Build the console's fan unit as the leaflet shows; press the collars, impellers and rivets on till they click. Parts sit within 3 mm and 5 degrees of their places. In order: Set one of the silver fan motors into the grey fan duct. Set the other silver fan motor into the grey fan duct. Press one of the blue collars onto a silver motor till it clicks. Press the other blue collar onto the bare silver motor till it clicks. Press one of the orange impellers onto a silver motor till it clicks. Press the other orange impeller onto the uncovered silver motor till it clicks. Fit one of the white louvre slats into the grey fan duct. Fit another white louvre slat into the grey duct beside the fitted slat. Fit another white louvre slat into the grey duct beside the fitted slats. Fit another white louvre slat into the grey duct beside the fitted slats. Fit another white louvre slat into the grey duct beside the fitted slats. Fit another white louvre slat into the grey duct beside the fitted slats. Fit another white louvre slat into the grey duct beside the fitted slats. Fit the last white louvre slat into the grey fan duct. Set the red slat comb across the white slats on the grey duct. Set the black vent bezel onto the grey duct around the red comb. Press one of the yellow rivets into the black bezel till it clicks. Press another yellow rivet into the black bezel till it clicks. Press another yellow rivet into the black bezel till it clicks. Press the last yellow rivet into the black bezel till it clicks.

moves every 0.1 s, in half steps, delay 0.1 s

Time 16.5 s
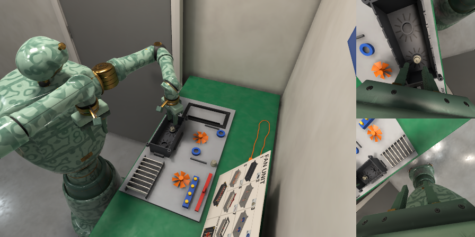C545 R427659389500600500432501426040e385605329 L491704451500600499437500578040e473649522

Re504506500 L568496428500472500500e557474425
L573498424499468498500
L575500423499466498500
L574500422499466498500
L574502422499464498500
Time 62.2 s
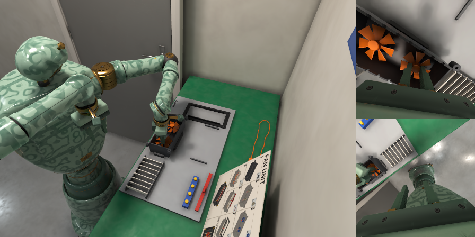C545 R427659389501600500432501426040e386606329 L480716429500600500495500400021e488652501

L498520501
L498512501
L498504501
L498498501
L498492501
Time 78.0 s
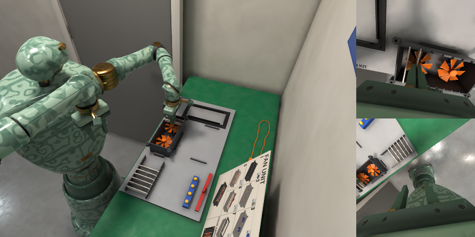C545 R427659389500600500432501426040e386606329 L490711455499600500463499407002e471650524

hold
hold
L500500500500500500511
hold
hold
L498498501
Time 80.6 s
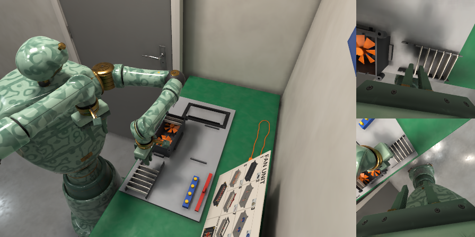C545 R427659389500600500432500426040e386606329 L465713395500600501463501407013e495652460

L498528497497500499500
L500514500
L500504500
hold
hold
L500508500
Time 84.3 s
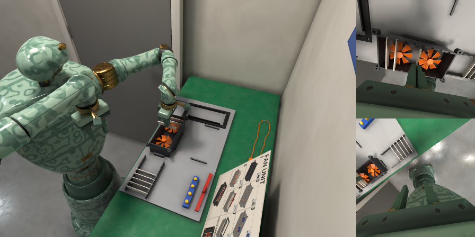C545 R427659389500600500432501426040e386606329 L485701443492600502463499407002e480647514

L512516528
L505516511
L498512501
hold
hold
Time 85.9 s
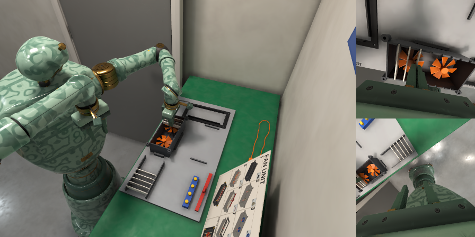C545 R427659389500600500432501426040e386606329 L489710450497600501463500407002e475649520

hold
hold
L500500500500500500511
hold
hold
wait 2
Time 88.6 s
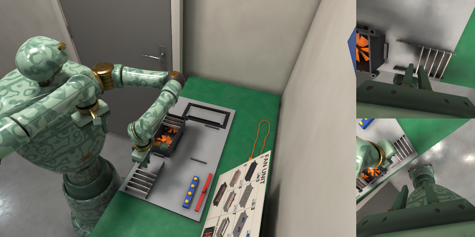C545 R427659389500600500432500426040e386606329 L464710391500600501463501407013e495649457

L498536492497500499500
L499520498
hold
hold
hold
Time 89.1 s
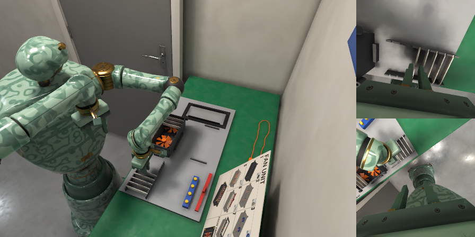C545 R427659389500600500432501426040e386606329 L463717389500600500463500407013e494654454

L498510501
L499520503
L501522502
L500516500
L500510500
L500506500
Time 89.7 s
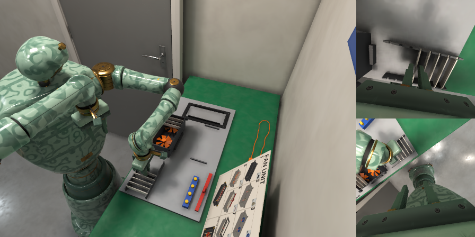C545 R427659389500600500432501426040e386606329 L463721389500600500463500407013e494656454

hold
L498500501
L498498501500500500487
hold
hold
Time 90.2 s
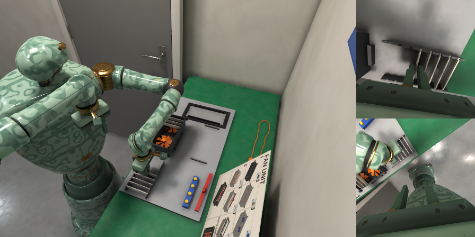C545 R427659389500600500432501426040e386606329 L463722389500600500463500407003e494656454

hold
L500496500
L500484500
L500468500
L498444501
L499426503
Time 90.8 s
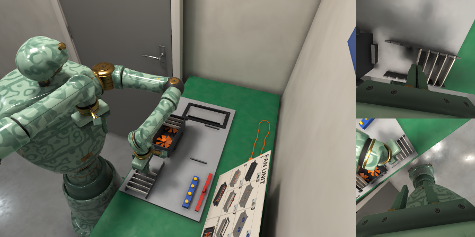C545 R427659389500600500432501426040e386606329 L463718389500600500463500407002e494655454

L504422514
L512434530501500502500
L523454556
L532474579502500503500
L536490593503500505500
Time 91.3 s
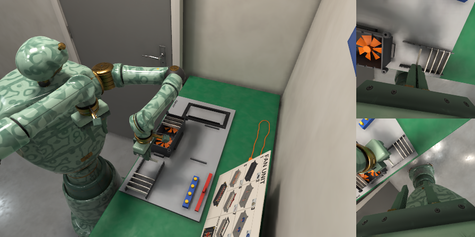C545 R427659389500600500432501426040e386606329 L467702397500600499463499407002e495645462

L538496596503500505500
L539500598503500505500
L539500598503500505500
L539500598
L538500596502500503500
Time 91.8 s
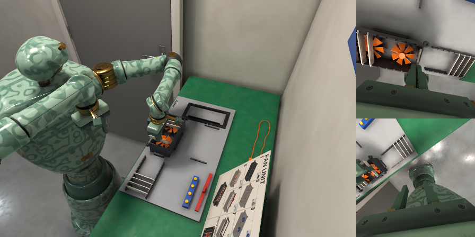C545 R427659389500600500432501426040e386606329 L477701422495600501463499407002e492645490

L535504591505500504500
L532506583
L526508566503500501500
L520510548
L511516526
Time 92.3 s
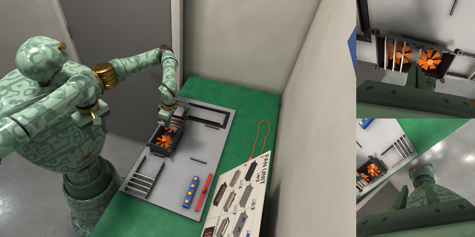C545 R427659389500600500432501426040e386606329 L485702442492600502463499407002e481647511

L504518510
hold
hold
hold
L500508500
L503514501
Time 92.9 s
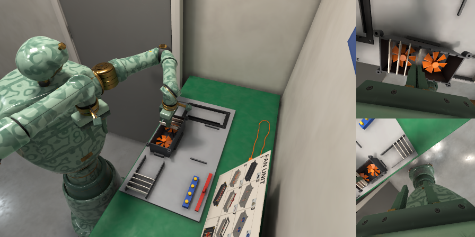C545 R427659389500600500432501426040e386606329 L486705444492600503463500407002e480648514

L504514500
L504510500
L502510499498500497500
L500512500498500492500
L498514501495500489500
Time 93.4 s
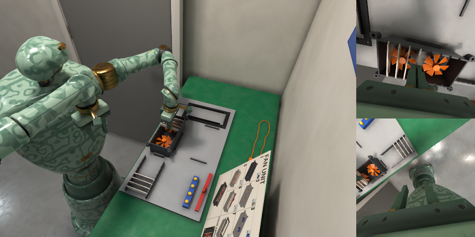C545 R427659389500600500432501426040e386606329 L487708444493600502463499407002e480648514

L497514502495500489500
hold
hold
hold
L500500500500500500511
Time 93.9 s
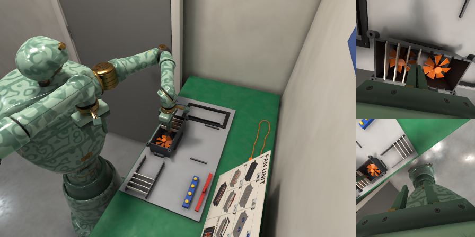C545 R427659389500600500432501426040e386606329 L486711444500600500463499407002e478649516

hold
hold
hold
L497490499
L497476499
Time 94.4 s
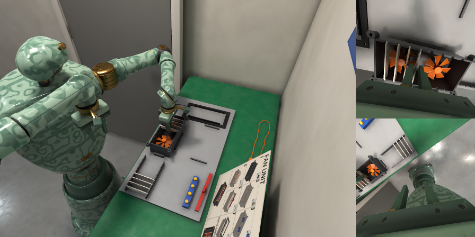C545 R427659389500600500432501426040e386606329 L486711444499600500463499407013e478649516

L497464495
L493460485
L484464463
L475476436e542484439
L466488415e551482419
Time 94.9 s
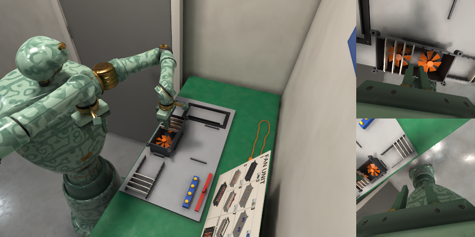C545 R427659389500600500432500426040e386606329 L484703439500600500463500407013e480647513

L462496404e552488402
L457498400e547490393
L455500401
L458500401
L458504401
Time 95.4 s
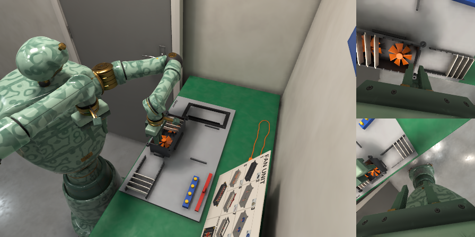C545 R427659389500600500432500426040e386606329 L474702415500600501463501407013e493644487

L459510403
L458516406
L463524413
L468534426
L475544445
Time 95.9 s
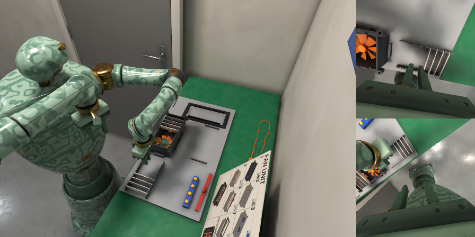C545 R427659389500600500432500426040e386606329 L464706391500600501463501407013e495646458

L484552463497500499500
L492548479
L496534490
L499520498
hold
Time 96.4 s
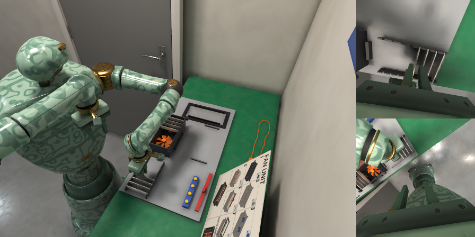C545 R427659389500600500432501426040e386606329 L461716384500600500463500407013e493653448

hold
hold
hold
L500510500
L500518500
L500522500
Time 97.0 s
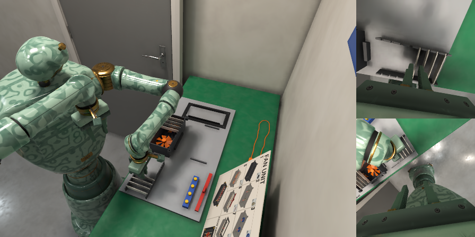C545 R427659389500600500432501426040e386606329 L461718384500600500463500407013e493654448

L500516500
L498510501
L498506501
hold
hold
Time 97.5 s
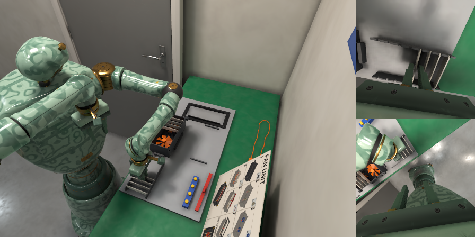C545 R427659389500600500432501426040e386606329 L461722384500600500463500407013e492657448

L500498500500500500487
hold
hold
hold
L498496501
L498484501
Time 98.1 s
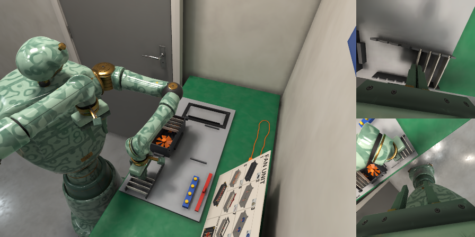C545 R427659389500600500432501426040e386606329 L461722384500600500463500407002e492657448

L500468500
L502446503
L504430510
L509428525
L515438540501500502500
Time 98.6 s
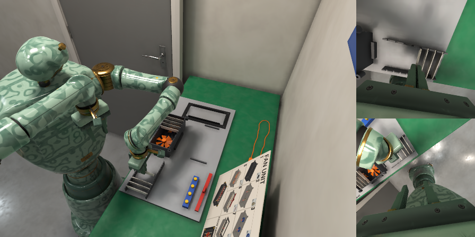C545 R427659389500600500432501426040e386606329 L462710385500600499463499407002e493651450

L524454563502500503500
L532470579503500505500
L535484591503500505500
L538492596502500503500
L539498598502500503500
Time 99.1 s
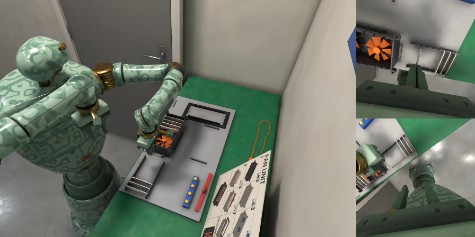C545 R427659389500600500432501426040e386606329 L469701404497600500463499407002e495645468

L539500598503500505500
L540500600503500505500
L539500598503500505500
L535502587
L527504575504500502500
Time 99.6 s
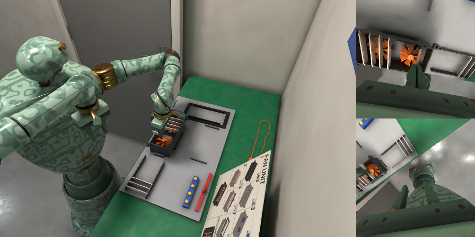C545 R427659389500600500432501426040e386606329 L479701428493600501463498407002e489645497

L522508555
L516512537
L508516521
L502518508
L500512500
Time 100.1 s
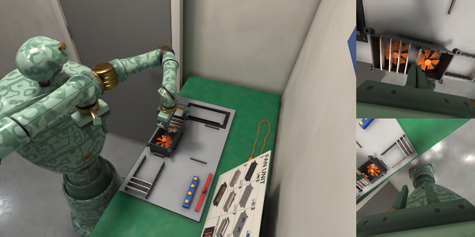C545 R427659389500600500432501426040e386606329 L484704439492600503463499407002e483647509

L499504498
hold
hold
L500508500
L501514502
L503514501
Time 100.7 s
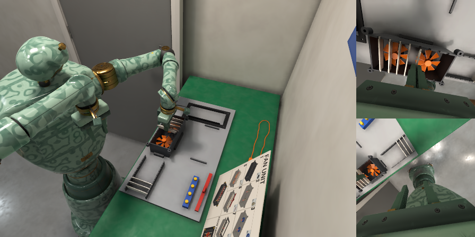C545 R427659389500600500432501426040e386606329 L484706439492600503463499407002e483648509

L504510500
L503510498500500496500
L499512498496500490500
L497514499495500489500
L497514502495500489500
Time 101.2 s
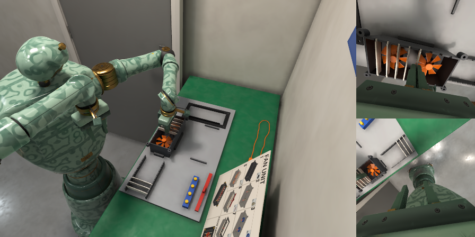C545 R427659389500600500432501426040e386606329 L484709438495600502463500407002e483649509

hold
L498502501
hold
hold
L500500500500500500511
hold
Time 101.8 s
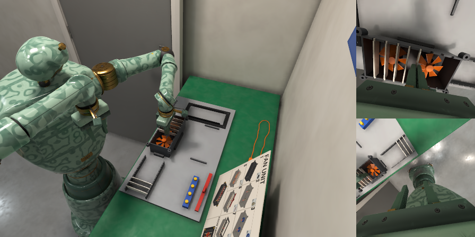C545 R427659389500600500432501426040e386606329 L484711439500600500463500407002e482649511

hold
hold
L498490501
L498476501
L498466497
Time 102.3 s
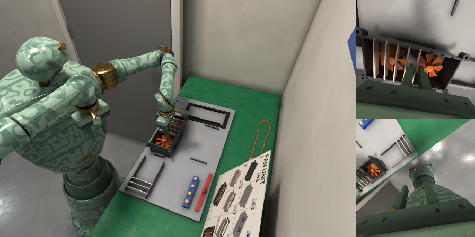C545 R427659389500600500432501426040e386606329 L484711439500600500463500407013e482649511

L495468489
L488476472e518484475
L477486448
L468492426
L463496410
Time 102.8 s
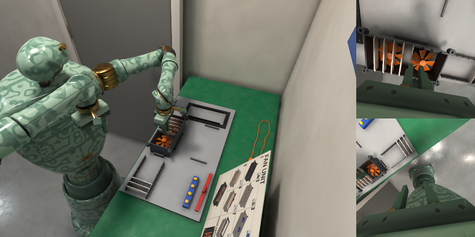C545 R427659389500600500432500426040e386606329 L482704433500600500463500407013e485646505

L459498403
L457500404498500501500
L457500404
L458502401
L458506401
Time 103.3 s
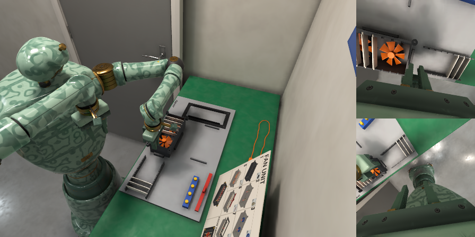C545 R427659389500600500432500426040e386606329 L472704409500600500463500407013e495645477

L459512403
L461520409
L465528416
L471538433
L481544453
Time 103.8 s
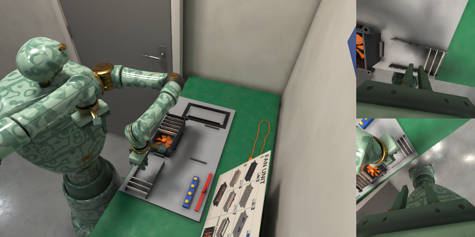C545 R427659389500600500432500426040e386606329 L462708385500600501463500407013e493648450

L490544476
L496534490
L501520497
L500508500
hold
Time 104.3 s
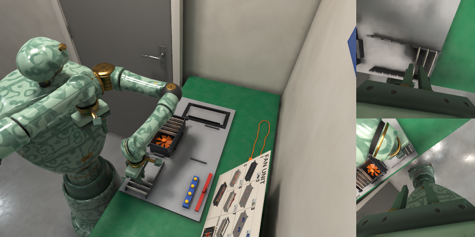C545 R427659389500600500432500426040e386606329 L459717379500600500463500407013e491654443

hold
hold
L501508502
L499518503
L499520503
L500516500
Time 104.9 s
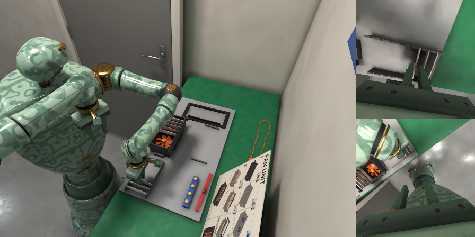C545 R427659389500600500432501426040e386606329 L459719379500600500463500407013e491656443

L500510500
L498506501
L498502501
hold
L500500500500500500487
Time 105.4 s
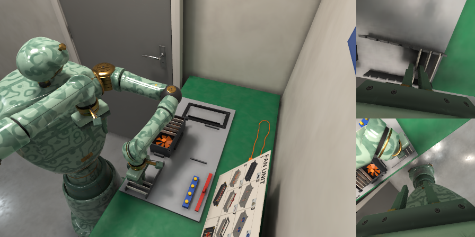C545 R427659389500600500432501426040e386606329 L459722379500600500463500407013e491657443

hold
hold
hold
L500496500
L498484501
L498466501
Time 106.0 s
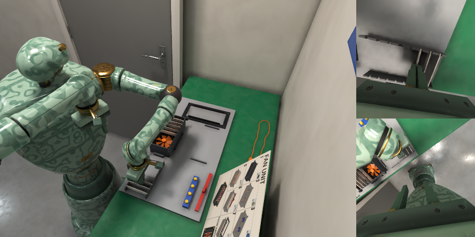C545 R427659389500600500432501426040e386606329 L459721379500600500463500407002e491656443

L499446503
L502432508
L510430524
L518438541501500502500
L526452561
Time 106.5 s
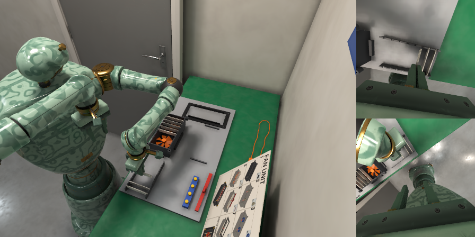C545 R427659389500600500432501426040e386606329 L461707382500600499463499407002e492649446

L531468577502500503500
L534484589503500505500
L538492596503500505500
L539498598503500505500
L539500598503500505500
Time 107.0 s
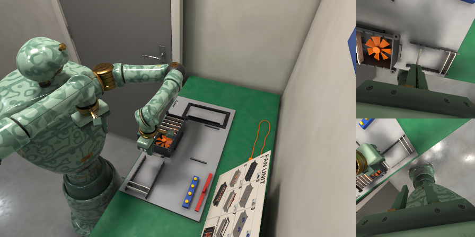C545 R427659389501600500432501426040e386606329 L469701403496600500463499407002e495645468

L539500598503500505500
L538500596
L535502587504500502500
L529504574504500502500
L522508555
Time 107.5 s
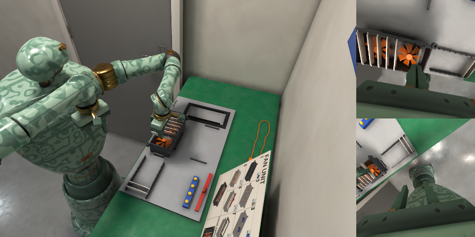C545 R427659389500600500432501426040e386606329 L479701427492600502463499407002e490646496

L516512537
L507516519
L501518506
L500512500
hold
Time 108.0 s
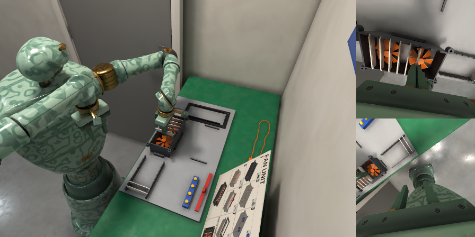C545 R427659389500600500432501426040e386606329 L481705433492600503463500407002e486647504

hold
L498500501
hold
L500508500
L500514500
L503514501
L504510500
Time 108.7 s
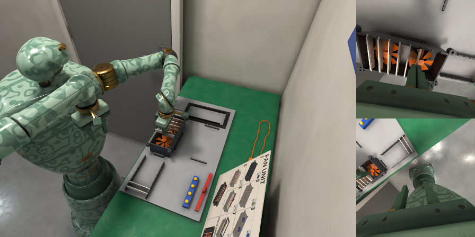C545 R427659389500600500432501426040e386606329 L482707433492600503463500407002e486648504

L502508499498500497500
L500510500498500492500
L498514501495500489500
L498514501495500489500
L498510501498500492500
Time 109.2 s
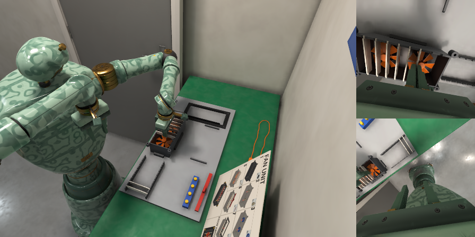C545 R427659389500600500432501426040e386606329 L482710433497600501463500407002e486649505

L498502501e499492503
hold
hold
hold
L500500500500500500511
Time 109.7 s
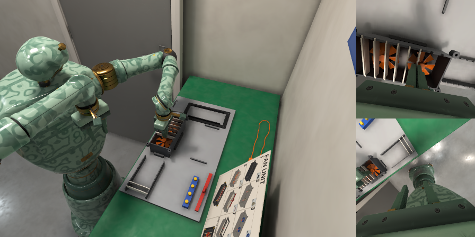C545 R427659389500600500432501426040e386606329 L482711433500600500463500407002e486648505

hold
hold
hold
L498496501
L498484501
L497470499
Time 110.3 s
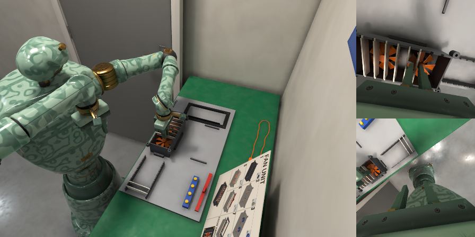C545 R427659389500600500432501426040e386606329 L482711433500600500463500407013e485648505

L496466493
L494470483
L485480460
L473490437
L465496416
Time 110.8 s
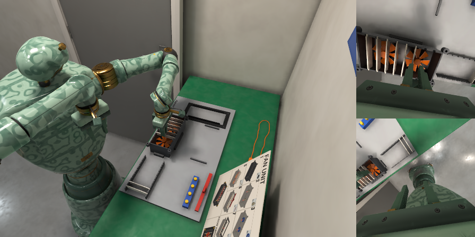C545 R427659389500600500432500426040e386606329 L480704429500600500463500407013e487646501

L461498406
L459500403498500501500
L457500404
L457500404
L459502403
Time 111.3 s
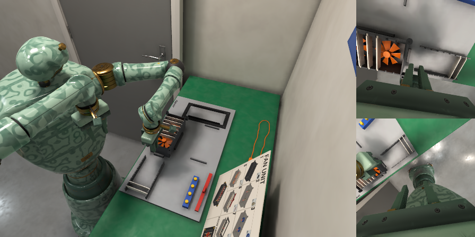C545 R427659389500600500432500426040e386606329 L471704406500600500463500407013e495646474

L459508403
L460514405e485506396
L463524413
L468534426
L476542446
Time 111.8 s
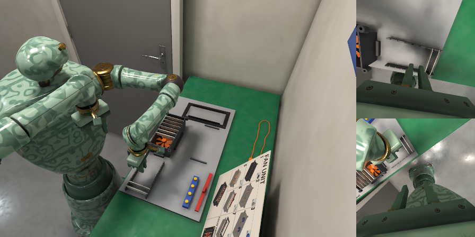C545 R427659389500600500432500426040e386606329 L461707382500600500463500407013e492648447

L486546466
L495538484
L500526496
L500514500
L498504501
